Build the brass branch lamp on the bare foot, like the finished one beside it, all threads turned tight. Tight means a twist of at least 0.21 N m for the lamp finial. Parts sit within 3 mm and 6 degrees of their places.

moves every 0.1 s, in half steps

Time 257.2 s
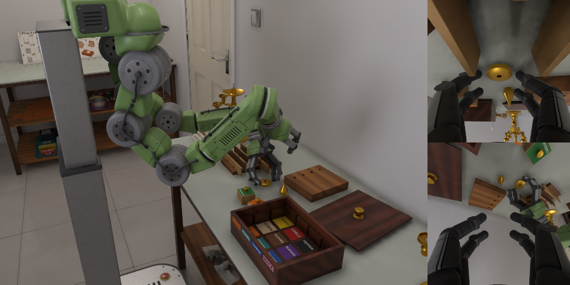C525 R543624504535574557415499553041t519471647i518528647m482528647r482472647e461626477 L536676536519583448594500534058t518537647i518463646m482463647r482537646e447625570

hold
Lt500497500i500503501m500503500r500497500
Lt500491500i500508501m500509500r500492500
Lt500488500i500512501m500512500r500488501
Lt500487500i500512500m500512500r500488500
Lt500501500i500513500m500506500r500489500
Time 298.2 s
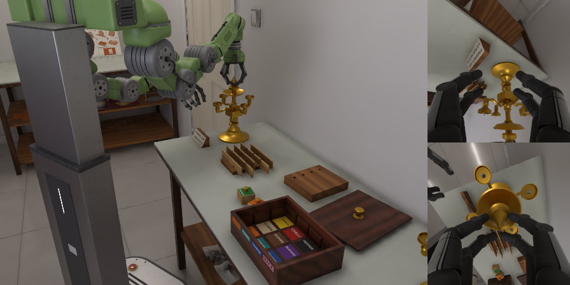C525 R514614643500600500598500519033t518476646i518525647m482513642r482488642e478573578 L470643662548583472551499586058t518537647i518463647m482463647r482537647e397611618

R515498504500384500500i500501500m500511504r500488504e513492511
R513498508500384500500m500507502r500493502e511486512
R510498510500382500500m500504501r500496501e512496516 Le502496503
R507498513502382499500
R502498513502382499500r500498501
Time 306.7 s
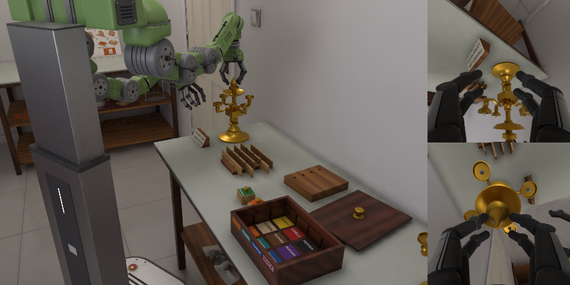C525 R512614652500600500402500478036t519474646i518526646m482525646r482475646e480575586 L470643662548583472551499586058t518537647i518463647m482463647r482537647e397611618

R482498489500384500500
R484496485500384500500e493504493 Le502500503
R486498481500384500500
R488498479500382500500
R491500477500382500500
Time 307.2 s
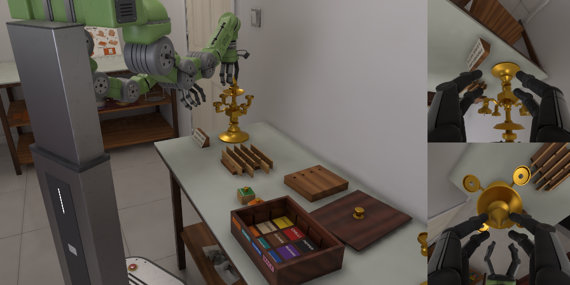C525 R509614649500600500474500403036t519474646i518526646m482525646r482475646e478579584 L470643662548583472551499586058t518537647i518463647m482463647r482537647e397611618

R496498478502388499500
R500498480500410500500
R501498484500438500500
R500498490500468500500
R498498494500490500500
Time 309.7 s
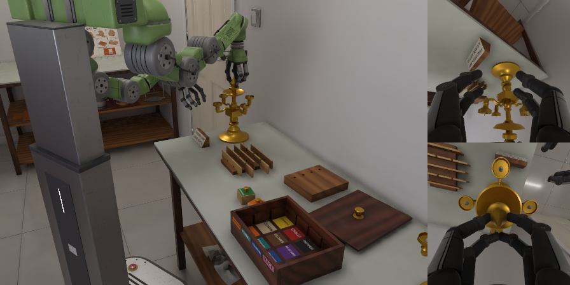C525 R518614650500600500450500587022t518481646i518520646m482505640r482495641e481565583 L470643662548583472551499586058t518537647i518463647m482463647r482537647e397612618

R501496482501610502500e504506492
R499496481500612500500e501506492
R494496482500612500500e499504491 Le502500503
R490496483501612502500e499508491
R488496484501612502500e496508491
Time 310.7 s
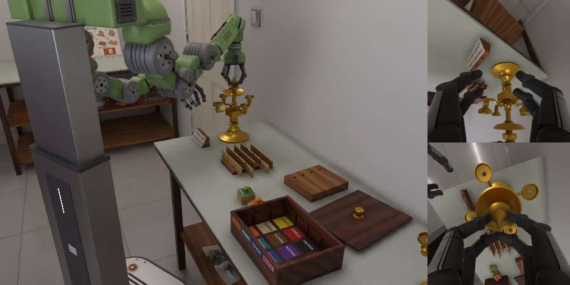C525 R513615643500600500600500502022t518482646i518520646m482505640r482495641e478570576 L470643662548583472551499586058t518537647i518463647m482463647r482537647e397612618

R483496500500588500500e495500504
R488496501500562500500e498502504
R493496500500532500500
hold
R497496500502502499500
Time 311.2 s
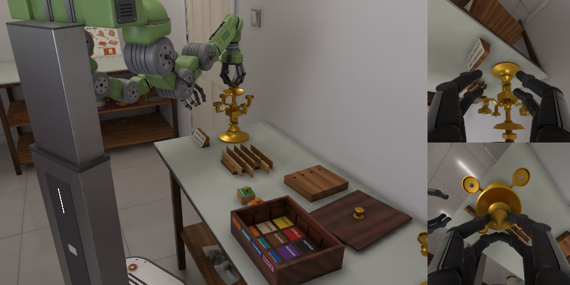C525 R511615643500600500593500464022t518482646i518520646m482505640r482495641e477570577 L470643662548583472551499586058t518537647i518463647m482463647r482537647e397612618

hold
hold
R499496498501500502500
R497496500501506502500
R496496498500512500500
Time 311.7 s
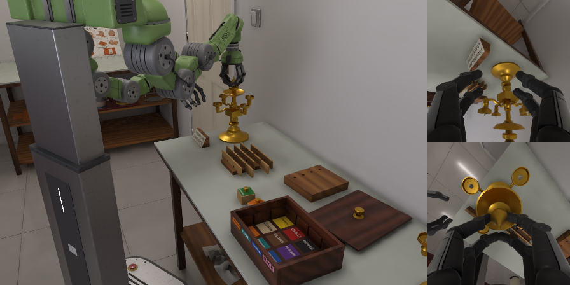C525 R511615643500600500592500460022t518482646i518520646m482505640r482495641e477570576 L470643662548583472551499586058t518537647i518463647m482463647r482537647e397612618

R494496499500516500500
R496496501502518499500
R494496499502518499500
R496496498500516500500
R497496500501510502500
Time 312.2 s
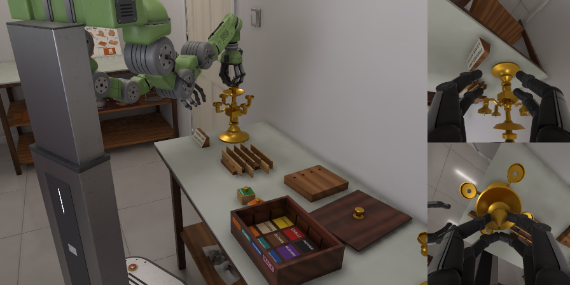C525 R511615644500600500584500446022t518482646i518520646m482505640r482495641e476569576 L470643662548583472551499586058t518537647i518463647m482463647r482537647e397612618

hold
Ri499458475r500525484
hold
Ri499458475
Ri499458475
Rt501523490i499466484m500480489r500520489
Rt500508497i500487496m500493497r500507497
Rt500499500i500500501m500501500r500499500
Rt500499500i500501500
Rt500499499i500501499m500501499r500499499
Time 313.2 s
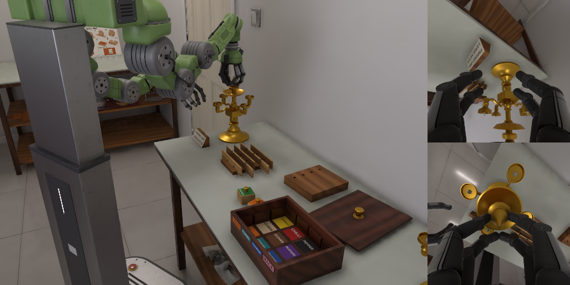C525 R511614644500600500584501446027t518480646i518523647m482507641r482493642e476568576 L470643662548583472551499586058t518537647i518463647m482463647r482537647e397612618

Rt500498500i500501499m500501500r500499500
Rt500494500i500504499m500508501r500492501
Ri500505500m500513504r500487504
Rt500497500i500503500m500514504r500486504
Ri500500501m500511503r500489503
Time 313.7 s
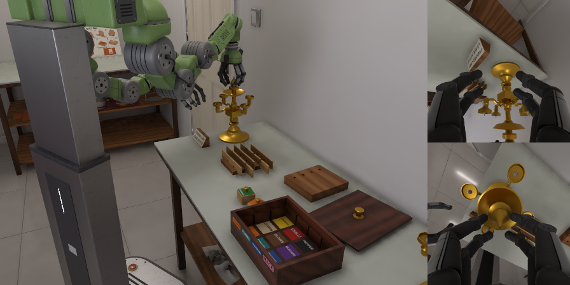C525 R510614644499600501584501446037t518474646i518528646m482520645r482480645e476568576 L470643662548583472551499586058t518537647i518463647m482463647r482537647e397612618

Rt501500501m500507502r500493502
Ri500498500
hold
hold
R500498493500496500500r500499500
R502498489500488500500
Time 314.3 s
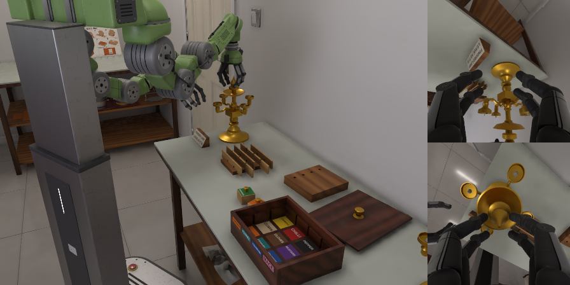C525 R511614643499600500585501448036t519474647i518526646m482525646r482474646e476569576 L470643662548583472551499586058t518537647i518463647m482463647r482537647e397612618

R505500489500470500500m500501500
R507500493500450500500
R511498495500422500500e511520509 Le501498502
R516498495502398499500
R518498497502388499500
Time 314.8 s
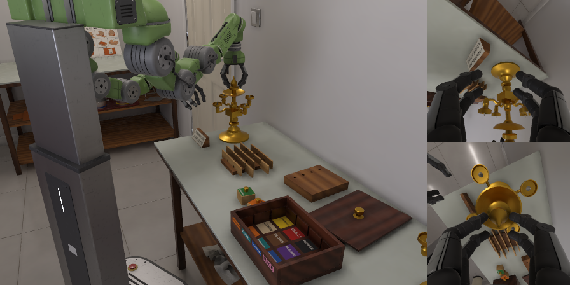C525 R514614642500600501599500513036t519474647i518526646m482526646r482474646e478573576 L470643662548583472551499586058t518537647i518463647m482463647r482537647e397612618

R516498501499392498500e513498511
R511498502499412498500e510490510
R506498501500438500500
R502500499500466500500
hold
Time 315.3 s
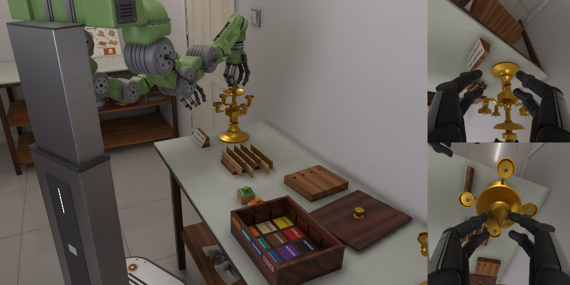C525 R516615643500600500575500567036t519474647i518526646m482526646r482474646e480572578 L470643662548583472551499586058t518537647i518463647m482463647r482537647e397612618

hold
hold
R499498498
R498498501
hold
R499496498
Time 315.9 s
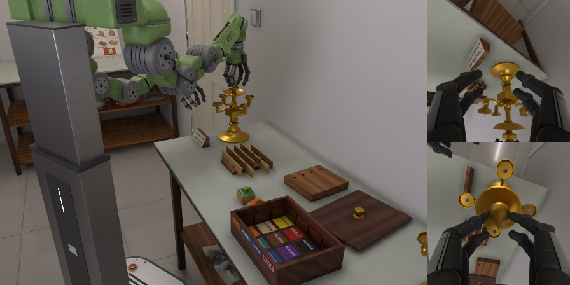C525 R516614644500600500575500567036t519474647i518526646m482526646r482474646e480572579 L470643662548583472551499586058t518537647i518463647m482463647r482537647e397612618

hold
hold
Rt500504500i500497500m500498500r500503500
Rt500509500i500492500m500492500r500508500
Rt500511499i500488500m500489500r500512500
Rt500501499i500493500m500493500r500507500
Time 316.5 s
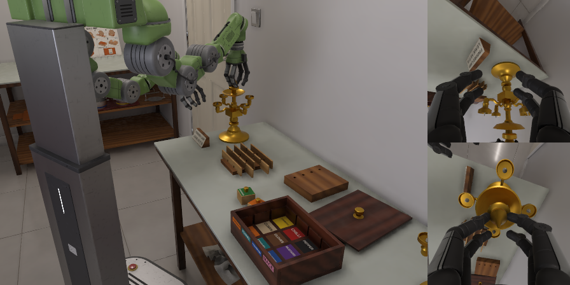C525 R516614644500600500575500566026t519480647i518521647m482520646r482481647e480572579 L470643662548583472551499586058t518537647i518463647m482463647r482537647e397612618

Rt500512495i500485494m500487495r500513495
Rt500523489i500469484m500474486r500526486
R498500497502502499500t500532483i500459474m500466478r500534477
R496498495502514499500i500460476m500476485r500524484
R495496494501528502500t500533483i500458475m500475485r500525484
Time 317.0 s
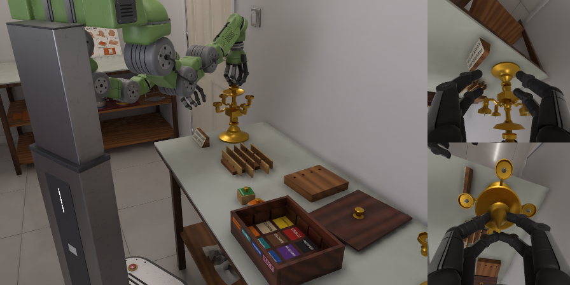C525 R516615644500600500577500563022t519481646i518519646m482505640r482495640e480572578 L470643662548583472551499586058t518537647i518463647m482463647r482537647e397612618

R493496493501536502500
R493496493500538500500
R494496495500538500500
R494496495500536500500
R494496495500528500500
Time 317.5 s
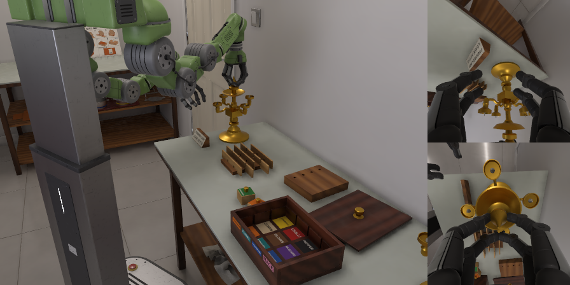C525 R515614643500600500594500535022t518481646i518520646m482505641r482495641e479570577 L470643662548583472551499586058t518537647i518463647m482463647r482537647e397612618

R496498495500518500500
R498496497500514500500
R496496495500514500500
R496498495500514500500
R498498497501512502500
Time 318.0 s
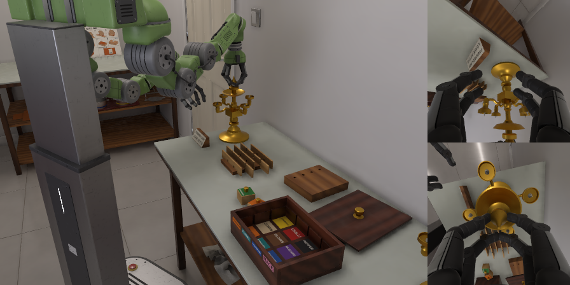C525 R514615643500600500598500521022t518481646i518520646m482505641r482495641e478569577 L470643662548583472551499586058t518537647i518463647m482463647r482537647e397612618

R499496496503508500500
hold
R499496496500502500500
hold
hold
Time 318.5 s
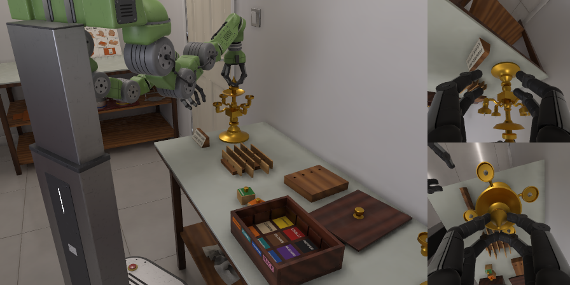C525 R514615643500600500598500519022t518481646i518520646m482505641r482495641e478569576 L470643662548583472551499586058t518537647i518463647m482463647r482537647e397612618

hold
Rt501532484i499457474
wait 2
R498498497500510500500
R495498496500526500500e498500501
R494498495500536500500
R492498496500538500500e500506503
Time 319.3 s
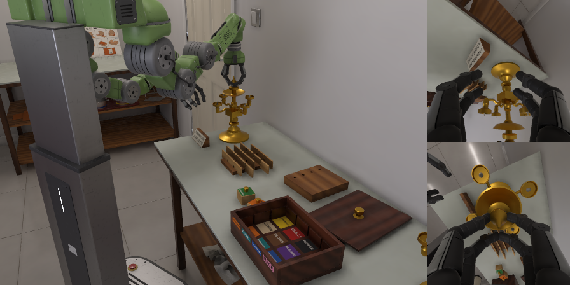C525 R513614643500600500600500500022t518481646i518520646m482505641r482495641e478569576 L470643662548583472551499586058t518537647i518463647m482463647r482537647e397612618

R493496497500540500500e500508503 Le502494503
R493496497500540500500
R495498496500530500500i499457474
R496498495502516499500i499457474
Ri499457474
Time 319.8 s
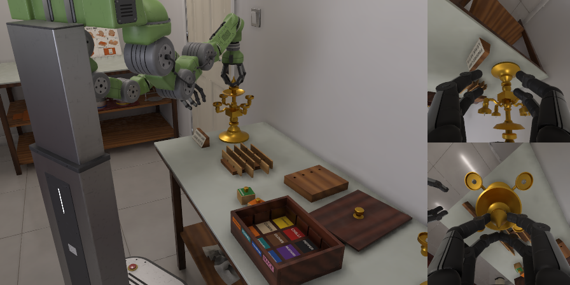C525 R512615643500600500597500477022t518481646i518520646m482505641r482495641e477570576 L470643662548583472551499586058t518537647i518463647m482463647r482537647e397612618

Ri499457474
Ri498457473
Ri498457473
Ri498457474
Rt500517493i499476490m500487493r500514493
Rt500499500i500499500m500499500r500501500
Ri500501500m500501500r500499500
Rt501499500i500501500m500501500
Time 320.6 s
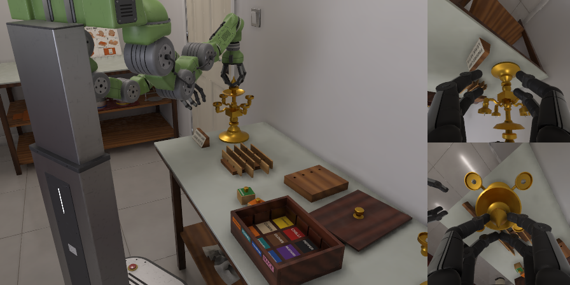C525 R512614643500600500597500476027t518479647i518522647m482507642r482493642e477570576 L470643662548583472551499586058t518537647i518463647m482463647r482537647e397612618

Rt500499500i500501500m500501500r500499500
Rt500498500i500502500m500502500r500498500
R499498498t500493499i500507499m500512502r500487502
Ri500506500m500515504r500485504
Rt501497500i500503500m500514504r500486504
Rm500509502r500491502
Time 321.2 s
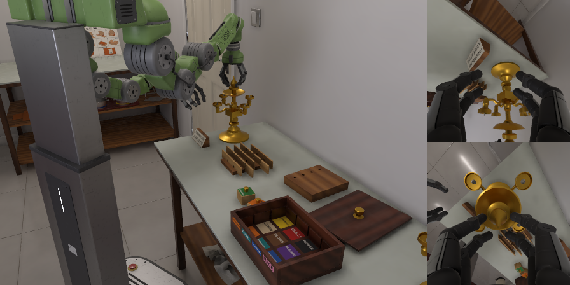C525 R512614643500600500597500476040t518472646i518528647m482521645r482479645e477570576 L470643662548583472551499586058t518537647i518463647m482463647r482537647e397612618

Ri500499500m500505501r500495501
Rt500501500m500503501r500497501
hold
hold
R499468496t500499500i500501500m500502500r500498500e507486510
R501436494m500502500e507464507 Le502500503
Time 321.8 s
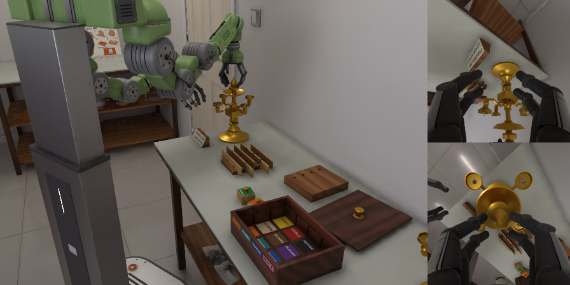C525 R512612643500600500597500476038t519473646i518527647m482527647r482473647e477569576 L470643662548583472551499586058t518537647i518463647m482463647r482537647e397612618

R510426480506500498500e507464493
R522436462509500496500t500499500i500501500
R535454443514500492500
R538472430519500491500
R514482428520500490500
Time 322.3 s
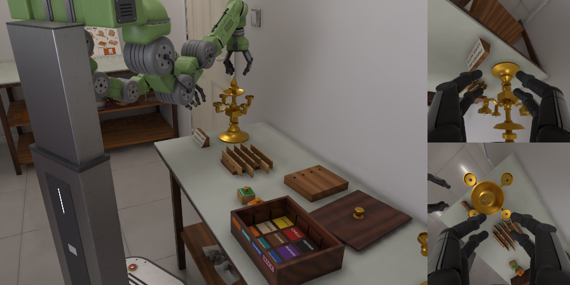C525 R519598633505599511597497476041t519471647i518528647m482528647r482472647e477567566 L470643662548583472551499586058t518537647i518463647m482463647r482537647e397612618

R479482434520500490500
R443484452520500490500e454552444 Le502496503
R424486474517500490500e453554462 Le501494502
R427490489513500493500
R446492497508500497500
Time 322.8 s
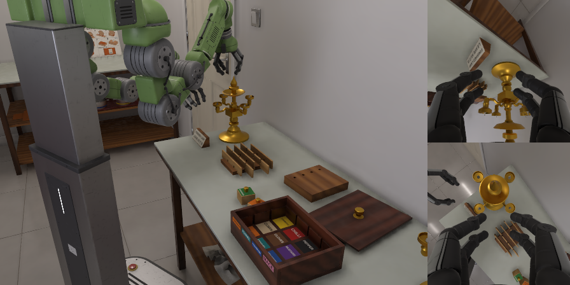C525 R506593622515595529597492475041t519471647i518528647m482528647r482472647e466581551 L469643662548583472551499586058t518537647i518463647m482463647r482537647e397611618

R469498498504500499500
R484500499
hold
hold
hold
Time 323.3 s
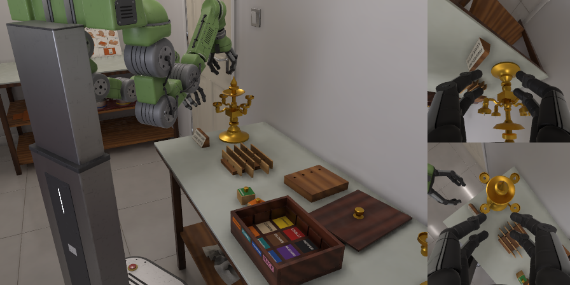C525 R502593623515594531596492475041t519471647i518528647m482528647r482472647e464582550 L470643662548583472551499586058t518537647i518463647m482463647r482537647e397611618

hold
hold
hold
hold
hold
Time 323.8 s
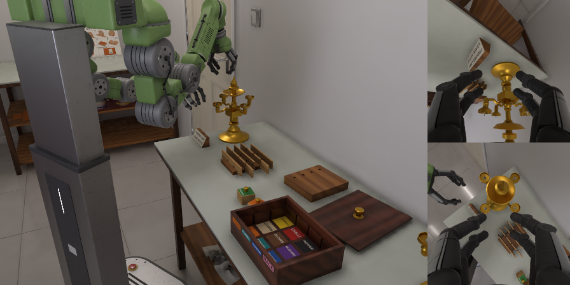C525 R502593623515594530596492475041t519471647i518528647m482528647r482472647e464582550 L470643662548583472551499586058t518537647i518463647m482463647r482537647e397611618

hold
hold
hold
hold
hold
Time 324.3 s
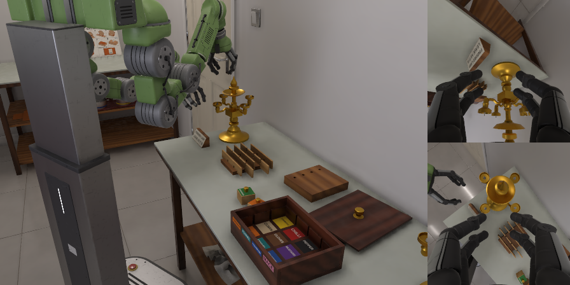C525 R502593623515594530596492475041t519471647i518528647m482528647r482472647e464582550 L470643662548583472551499586058t518537647i518463647m482463647r482537647e397611618

done
